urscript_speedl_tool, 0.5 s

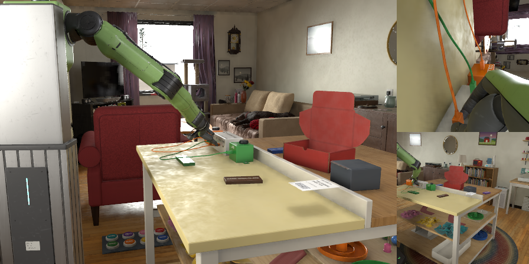R 80 340 1688, 72 65 24, -35 4 94, 1, tips 20 37 122, 15 63 126, 7 45 63, -10 43 56. Base. Camera 387, 0 17 99, 100 1 0

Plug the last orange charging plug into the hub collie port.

speedl(in_tool([0.000, 0.000, 0.000, 0.00, 0.00, 0.00]), a=5)
rq_move(238)
set_thumb([-0.002, -0.074, 0.036])
set_index([-0.019, 0.095, 0.049])
set_middle([0.000, 0.000, 0.000])
set_ring([0.000, 0.000, 0.000])
set_base([0.000, 0.000, 0.000])
